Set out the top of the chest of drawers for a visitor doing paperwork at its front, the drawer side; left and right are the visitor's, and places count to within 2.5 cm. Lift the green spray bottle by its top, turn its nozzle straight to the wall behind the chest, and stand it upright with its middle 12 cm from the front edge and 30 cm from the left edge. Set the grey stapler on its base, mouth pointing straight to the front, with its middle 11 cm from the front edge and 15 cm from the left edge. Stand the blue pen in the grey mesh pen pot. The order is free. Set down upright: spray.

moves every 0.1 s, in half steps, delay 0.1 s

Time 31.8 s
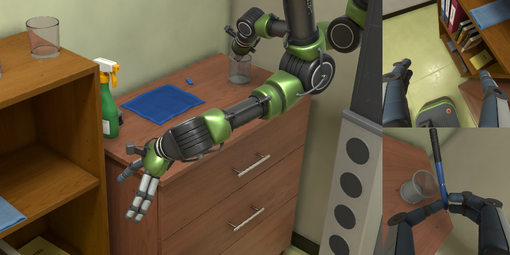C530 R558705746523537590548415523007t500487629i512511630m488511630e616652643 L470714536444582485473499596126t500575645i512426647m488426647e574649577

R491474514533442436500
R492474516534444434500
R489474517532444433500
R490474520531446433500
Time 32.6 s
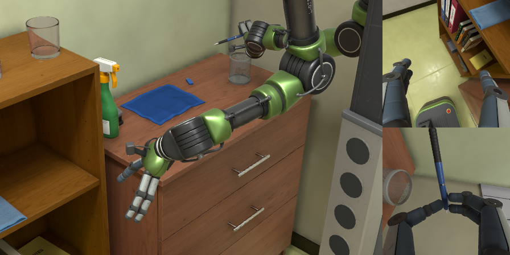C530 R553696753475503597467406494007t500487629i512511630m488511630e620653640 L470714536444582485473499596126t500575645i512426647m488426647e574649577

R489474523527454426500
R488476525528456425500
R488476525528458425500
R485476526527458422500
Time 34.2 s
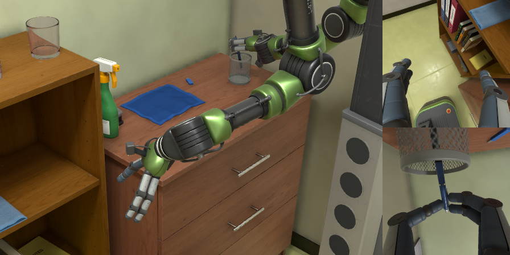C530 R548712764437527573425500434007t500487629i512511630m488511630e613648655 L470714536444582485473499596126t500575645i512426647m488426647e573649577

R506528492
R504516495
R504512495
R504508495
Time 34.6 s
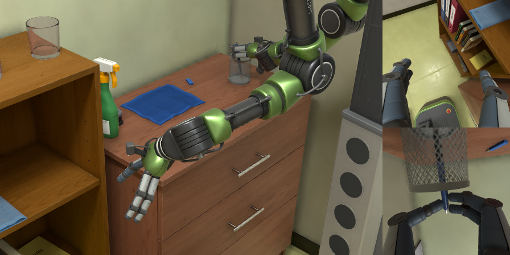C530 R549717763437527573425500434007t500487629i512512631m488511630e611647657 L470714536444582485473499596126t500575645i512426647m488426647e573649577

hold
R501500498
hold
hold
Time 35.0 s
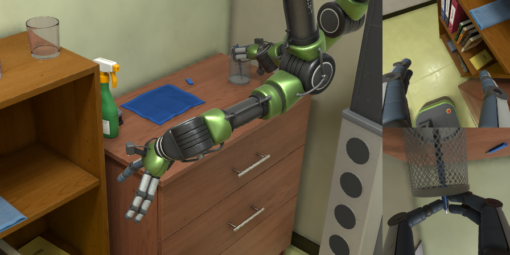C530 R549717763437527573425500434007t500487629i512512631m488511630e611647658 L470714536444582485473499596126t500575645i512426647m488426647e573649577

hold
Rt500502499m500499499 L500496509496508498500t500492500i500509500m500509500
R501496498t500499500i500499500m500499500 L498490521490518497500t500488500i500512500m500512500
Rt500498500i500502500m500501500 L499484539482532496500t500489500i500511500m500511500
Rt500497500i500503500m500503500 L499478557476546495500t500489500i500511500m500511500
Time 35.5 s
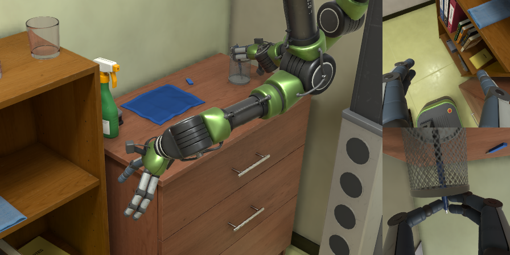C530 R549717763437527573425500434008t500486629i512512631m488511630e611647657 L469713538444582485478502598112t500566646i512436647m488436647e575649575

R504496495t500496500i500505500m500504500 L497472574470558494500t500489500i500511500m500511500
R509492491t500495500i500506500m500507500 L496468585465568494500t500489500i500511500m500511500
R519482480 L497466592461572494500t500489500i500511500m500511500
R532472467499500497500 L496466594461574494500t500489500i500511500m500511500
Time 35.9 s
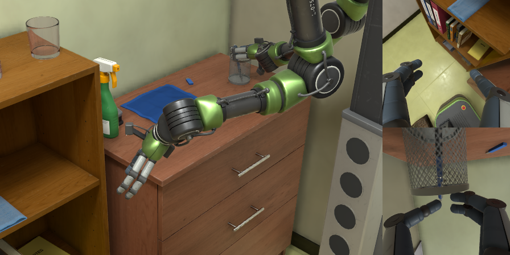C530 R550717762437527572425500434018t500482629i512517631m488516630e613648655 L469709550443581489510520597086t500552646i512449647m488449647e579649569

R545462449492502489500 L498466590460572496500t500489500i500511500m500511500
R557456432481506480500 L498468586462570497500t500489500i500511500m500511500
R562452423470508470500 L499470584462566499500t500499500i500501500m500501500
R560454422461508461500m500500501 L498470581463564502500t500489498i500509499m500509499
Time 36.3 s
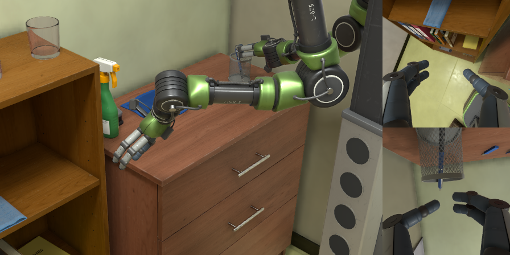C530 R557711754441536572423502436021t500480629i512519631m488519630e625654639 L468703565441581494547540578060t500539646i512462647m488462647e578650558

R555460424456508458500 L500470582464564505500t500495500i500505500m500505500
R550466429453508459500 L498470586462568506500t500498500i500501500m500501500
R545472435459506465500 L498470590461572508500t500500501i500501500m500501500
R536478449471504477500 L497468592460574509500
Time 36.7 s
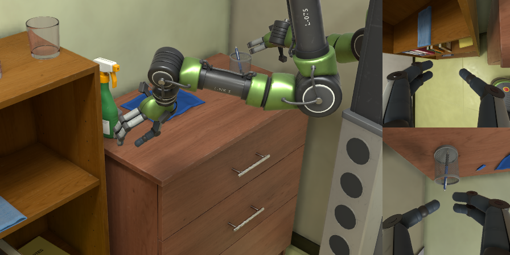C530 R567705742456563564420505440021t500480629i512519631m488519631e631655630 L468699579438579499569555546052t500535646i512466647m488466647e573651551

R526484464483502485500 L496466594459574511500t500499500
R515490478 L496466594461574512500
L495466593460576514500
R504498495 L491468591462576515500
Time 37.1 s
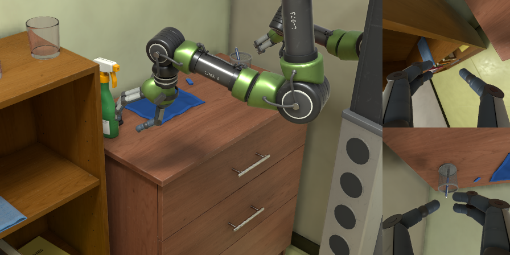C530 R571703737462573557420505440021t500480629i512519631m488519631e633655628 L467693595435575508575566501050t500534646i512467647m488467647e563653548

L489468590463578516500
L485468590465578516500
L481468589465578516500
L477466589465576516500
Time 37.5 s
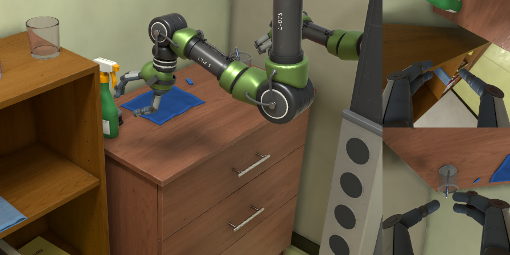C530 R571703736463573557420506440021t500480629i512519631m488519631e633655628 L465688610434572522560567456050t500534646i512467647m488467647e554655552

L474466590464578514500
L470466590464578509500
L466468588463578507500
L462468586465578503500
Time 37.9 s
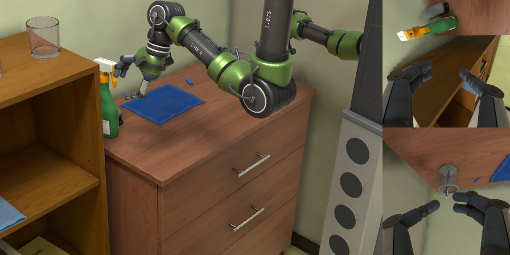C530 R571703736463573557420506440021t500480629i512519631m488519631e633655628 L460683625441573534528558424050t500534646i512467647m488467647e544655561

L461468584464580500500
L460468583463580498500
L458468582462578495500
L458470582458576495500
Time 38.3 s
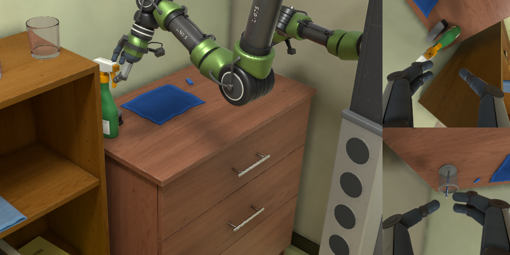C530 R571703736463573557420506440021t500480629i512519631m488519631e633655628 L454678639459581541490541409050t500534646i512467647m488467647e533652574

L459472580456576494500
L461476576456572494500
L465484567457566492500
L473494556463554493500
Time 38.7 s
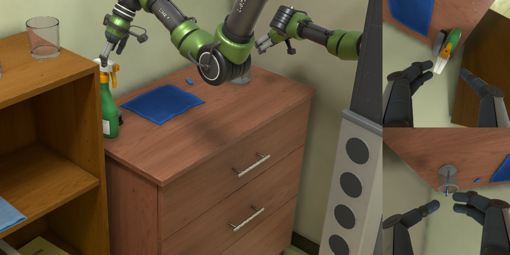C530 R571703736463573557420506440021t500480629i512519631m488519631e633655628 L447675652478592533454520414050t500534646i512467647m488467647e521646589

L481502540471540495500
L490508524483524498500
L496508509492512498500
L499506502
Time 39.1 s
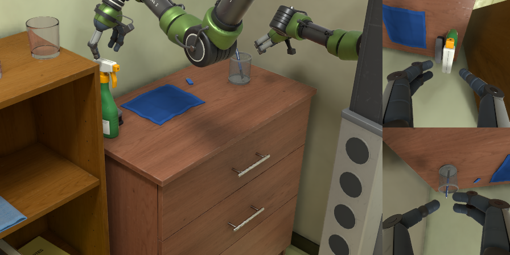C530 R571704737463573557420506440021t500480629i512519631m488519631e633655628 L444675659487597522436509424050t500534646i512467647m488467647e516641595

hold
hold
hold
L500510500t500495500i500505500m500505500
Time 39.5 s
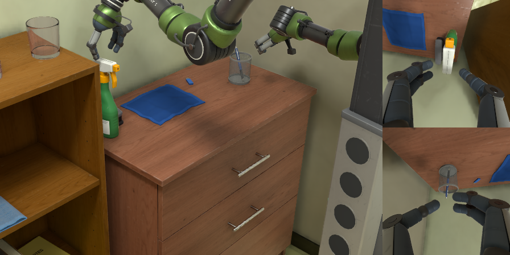C530 R571703736463573557420506440021t500480629i512519631m488519631e633655628 L444676659488597522435509424050t500534646i512467647m488467647e516641595

L499522502499498502500
R501498498 L496540503t500498500i500501500m500501500
L496548505501496503500t500493498i500505499m500506499
L494548504t500499500i500502500m500502500
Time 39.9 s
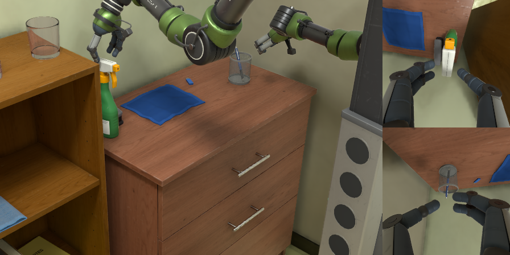C530 R571703736463573557420506440021t500480629i512519631m488519631e633655628 L443682660487597521436508423041t500529645i512471646m488471646e516641596

L496542505
L497530501
L497518501t500501500
L500508500
